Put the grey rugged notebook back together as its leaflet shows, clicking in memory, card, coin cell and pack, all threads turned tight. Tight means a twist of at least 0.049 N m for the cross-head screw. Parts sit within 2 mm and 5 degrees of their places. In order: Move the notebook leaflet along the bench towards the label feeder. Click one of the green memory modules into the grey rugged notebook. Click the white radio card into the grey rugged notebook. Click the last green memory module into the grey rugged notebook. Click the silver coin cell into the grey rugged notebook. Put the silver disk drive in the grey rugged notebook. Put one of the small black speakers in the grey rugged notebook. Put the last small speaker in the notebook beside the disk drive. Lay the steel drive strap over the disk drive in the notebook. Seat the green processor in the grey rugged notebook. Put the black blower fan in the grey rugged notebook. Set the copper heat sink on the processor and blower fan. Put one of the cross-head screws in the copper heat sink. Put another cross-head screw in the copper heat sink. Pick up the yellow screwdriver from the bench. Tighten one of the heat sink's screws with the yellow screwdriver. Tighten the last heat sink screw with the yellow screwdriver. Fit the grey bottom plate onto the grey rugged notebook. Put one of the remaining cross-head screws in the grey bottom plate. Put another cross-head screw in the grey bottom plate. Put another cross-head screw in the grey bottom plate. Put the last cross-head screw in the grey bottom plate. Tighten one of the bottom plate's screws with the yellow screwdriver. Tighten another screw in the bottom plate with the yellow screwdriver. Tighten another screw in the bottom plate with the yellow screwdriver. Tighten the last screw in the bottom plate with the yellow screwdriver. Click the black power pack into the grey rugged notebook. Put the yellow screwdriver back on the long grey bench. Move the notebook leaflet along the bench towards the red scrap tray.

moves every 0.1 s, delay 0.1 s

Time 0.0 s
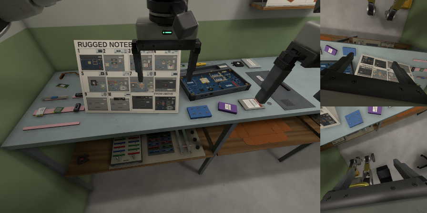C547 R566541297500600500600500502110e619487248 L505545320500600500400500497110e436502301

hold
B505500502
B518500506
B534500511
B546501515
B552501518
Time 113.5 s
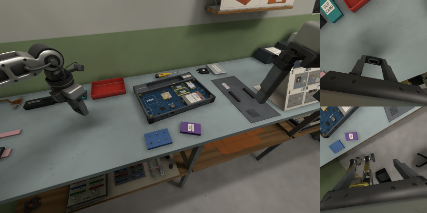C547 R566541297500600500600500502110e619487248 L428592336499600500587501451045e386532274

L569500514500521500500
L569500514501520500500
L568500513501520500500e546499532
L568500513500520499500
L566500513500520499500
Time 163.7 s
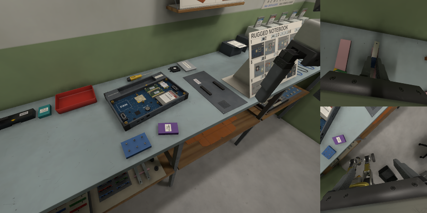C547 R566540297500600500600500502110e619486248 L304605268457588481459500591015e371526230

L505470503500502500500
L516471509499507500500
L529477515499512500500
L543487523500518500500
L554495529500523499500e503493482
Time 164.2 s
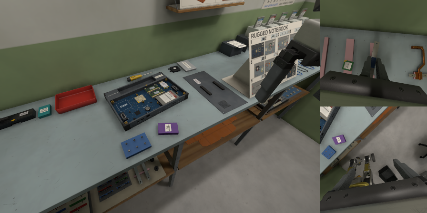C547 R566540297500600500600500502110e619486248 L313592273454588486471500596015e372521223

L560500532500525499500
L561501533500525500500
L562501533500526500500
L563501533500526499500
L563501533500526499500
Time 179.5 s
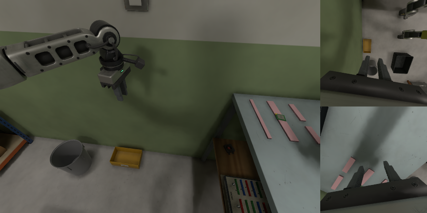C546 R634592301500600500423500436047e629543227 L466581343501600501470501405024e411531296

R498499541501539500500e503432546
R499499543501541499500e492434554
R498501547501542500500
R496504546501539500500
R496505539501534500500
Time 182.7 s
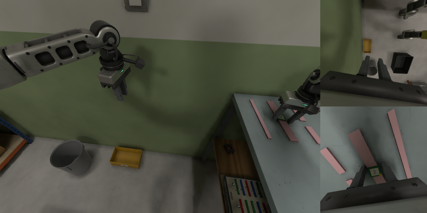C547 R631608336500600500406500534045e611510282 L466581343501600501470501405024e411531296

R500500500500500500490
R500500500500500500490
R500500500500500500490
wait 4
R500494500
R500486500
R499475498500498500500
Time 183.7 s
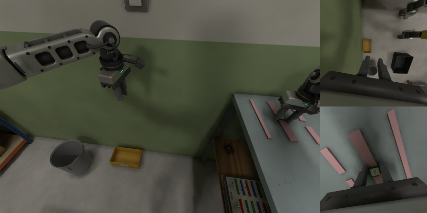C547 R631607336500600500406500534034e611509282 L466581343501600501470501405024e411531296

R498467494500495500500
R495465482500486500500
R490468468500476501500
R486475456500466501500e512469455
R485480448499460500500e510472451
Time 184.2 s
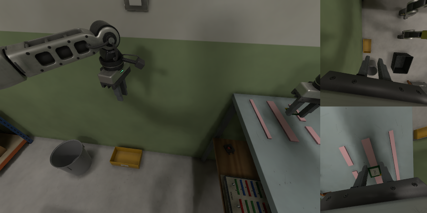C547 R629591329500600501401500514034e615496270 L466581343501600501470501405024e411531296

R484483445499458500500e508476449
R484484447499459500500
R487488457499467500500
R492492471499478500500
R496496485499489500500
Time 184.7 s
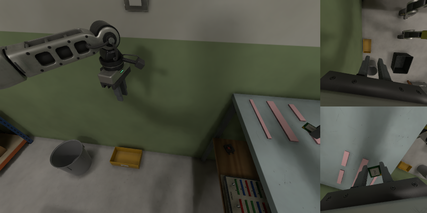C546 R621582302500600501415501447034e618484244 L466581343501600501470501405024e411531296

R499499495499496500500
hold
hold
hold
B496500496
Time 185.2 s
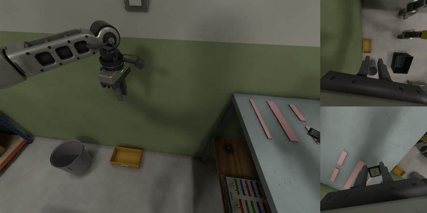C547 R620581298500600500421500438034e618483241 L466581343501600501470501405024e411531296

B487500485
B475501472
R501499497 L502498498 B463501460
R501499497 B454502450
B446503440
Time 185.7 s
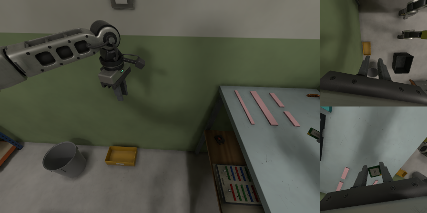C547 R620581298500600500421500438034e617482245 L466581343501600501470501405024e410531296

B440504433
R500499499 L500500499 B436504429
B434504426
R500500499 L500500500 B434505426
B436505428
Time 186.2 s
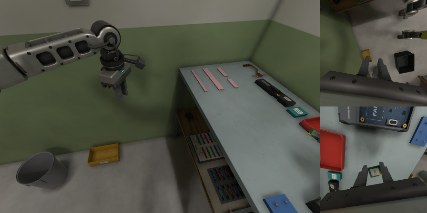C547 R620581298500600500421500438034e617482247 L466581343501600501470501405024e409531297

B440504432
B445503438
B453502446
R499500501 B462502456
R499500502 L499501501 B472501468
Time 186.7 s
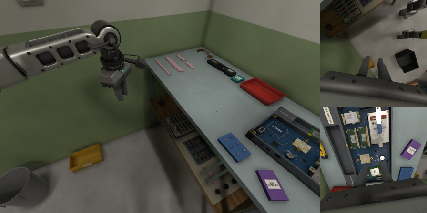C546 R620581298500600501421500438034e617483245 L466581343501600501470501405024e410531297

L498501501 B482500481
R499500502 B495500492
L499501501 B511500492
B527500485
R500501503 B540499476
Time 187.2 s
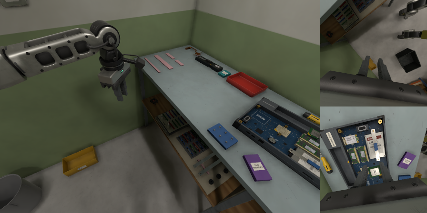C546 R620581299500600501421500438034e618483242 L466581343501600501470501405024e411531297

R501501501 B545499472
B541499474
B529499483
R500499499 B512499493
R500499499
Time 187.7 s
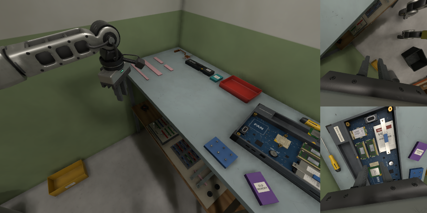C547 R620581298500600500421500438034e618482240 L466581343501600500470501405024e411531294

hold
hold
hold
hold
hold
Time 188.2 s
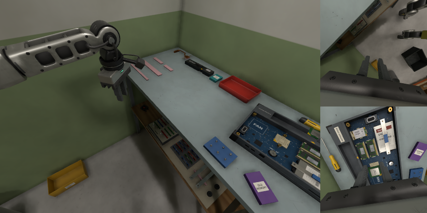C547 R620581298500600500421500438034e618483241 L466581343501600501470501405024e411531296

hold
Re508511492
Re515521485
Re516525484
Re515526486
Re513527487
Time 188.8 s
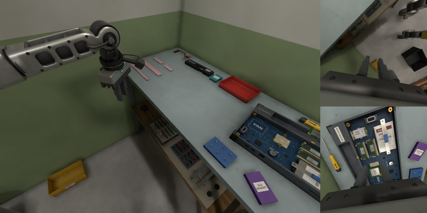C546 R620581298500600500421500438034e622490236 L466581343501600501470501405024e411531296

Re511526489
Re510526490
Re508524493
Re507524493
Re505521496
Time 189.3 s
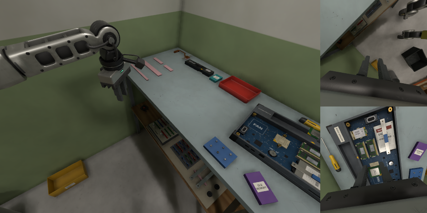C547 R620581298500600500421500438034e628503230 L466581343501600501470501405024e411531296

Re504518496
Re503517498
Re503517497
Re502514499
Re502514498
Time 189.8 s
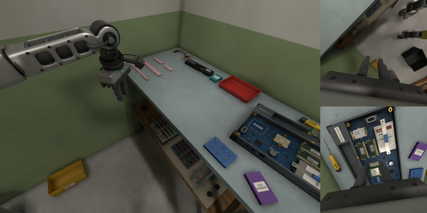C547 R620581298500600500421500438034e630513228 L466581343501600501470501405024e411531296

hold
Re501509500
Re501511500
Re501511500
hold
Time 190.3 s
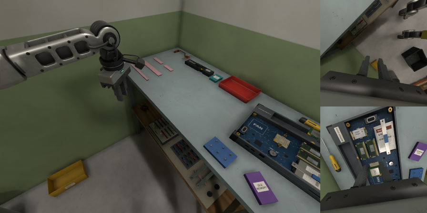C547 R620581298500600500421500438034e631519227 L466581343501600501470501405024e411531296

hold
hold
R497507505500499500500
R494516511500498500500
R491526517500497500500
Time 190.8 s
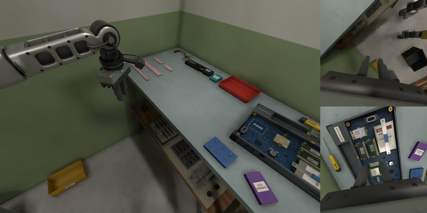C546 R620582299500600500422500438034e631521228 L466581343501600501470501405024e411531296

R490532519500497499500
R492530515501498499500
R495525508501499500500
R499516503
R500509501
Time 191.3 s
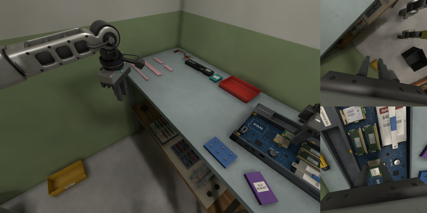C547 R616597307501600500424501435034e631525238 L466581343501600501470501405024e411531296

R500504500
hold
hold
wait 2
R500501500
R500504499
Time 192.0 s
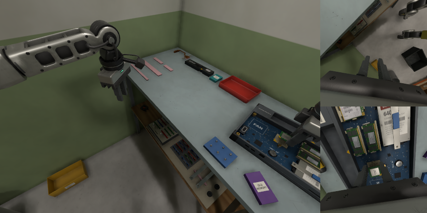C547 R616599307500600501424501435034e631526239 L466581343501600501470501405024e411531296

R500508499
R500510499
R500510500500501500500
R500508500
R500505500
